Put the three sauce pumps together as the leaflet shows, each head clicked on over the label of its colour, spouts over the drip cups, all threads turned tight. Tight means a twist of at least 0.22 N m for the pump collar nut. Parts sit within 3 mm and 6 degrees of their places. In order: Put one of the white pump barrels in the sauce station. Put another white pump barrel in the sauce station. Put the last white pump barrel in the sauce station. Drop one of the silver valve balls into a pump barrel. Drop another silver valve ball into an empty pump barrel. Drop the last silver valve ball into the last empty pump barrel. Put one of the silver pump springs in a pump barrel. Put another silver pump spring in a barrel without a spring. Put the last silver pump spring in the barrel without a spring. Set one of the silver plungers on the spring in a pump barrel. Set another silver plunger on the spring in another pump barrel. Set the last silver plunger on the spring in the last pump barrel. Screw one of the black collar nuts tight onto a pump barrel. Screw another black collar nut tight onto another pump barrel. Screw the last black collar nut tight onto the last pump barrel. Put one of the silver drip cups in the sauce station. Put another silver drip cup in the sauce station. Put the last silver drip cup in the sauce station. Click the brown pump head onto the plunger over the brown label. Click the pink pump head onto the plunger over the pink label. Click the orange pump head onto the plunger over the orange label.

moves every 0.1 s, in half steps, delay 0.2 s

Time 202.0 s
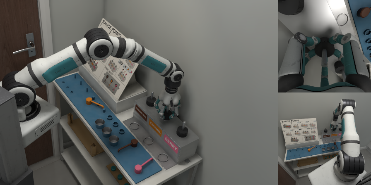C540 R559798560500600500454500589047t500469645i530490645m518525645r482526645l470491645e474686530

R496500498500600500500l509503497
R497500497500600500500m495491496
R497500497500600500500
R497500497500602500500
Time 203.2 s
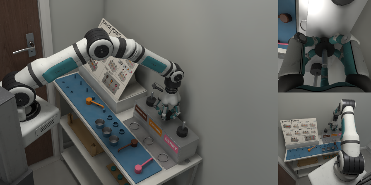C540 R559798560500600500594500466047t500469645i530490645m519525645r482526645l470491645e474686530

R498500499500558500500r499500500
R498500499500520500500t500499500i501500500m500501500r499500500l499499500
Rt500499500i501500500r499501500l499499500
Rt500498500i501500500m501501500r499501500l498499500
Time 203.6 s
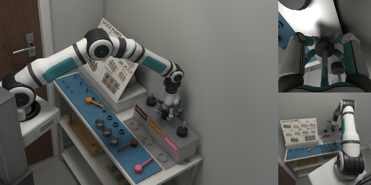C540 R559799560500600500569500428050t500467645i532490646m519527645r481527646l468490646e475687530

hold
Rt500499500l499500500
R498496499t500499500i501499500m501501500r499501500l499500500
Rt500499501i502499501m501502501r499502501l498499501
Rt500498501
Ri502499501m501502501r499502501
hold
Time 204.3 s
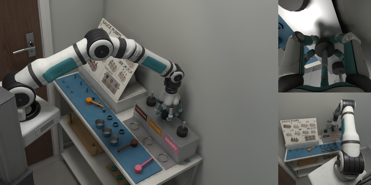C540 R559799560500600500569500428057t500464646i534489647m521530646r479530647l465489646e475687530

Rt500499500m501501500r499501500
R498498499501478498500i501500500l499500500
R498498499501436498500
R498496499500408500500
R498496499500402500500
R498498499500400500500
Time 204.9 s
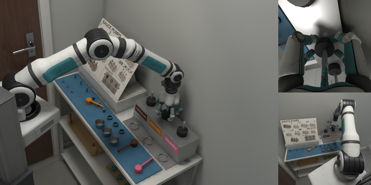C540 R559798560500600500593500462059t500463646i535489647m522530646r478530647l464489647e474686530

R498498499500400500500
R498498499500400500500
R496498498500400500500
R496498498500400500500
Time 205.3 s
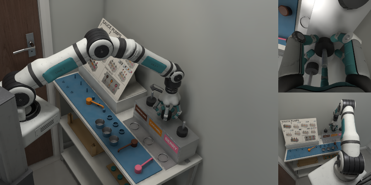C540 R559798561500600500593500537059t500463646i535489647m522530646r478530647l464489647e475686530

R498498499500400500500
R498498499498400499500
R498498499501398498500
R498496499501398498500
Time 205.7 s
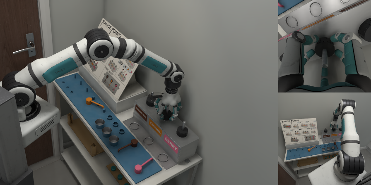C540 R559799560500600500550500587059t500463646i535489647m522530646r478530647l464489647e475687530

R498498499500400500500
R498498499500400500500
R498498499500400500500
R496496498500400500500
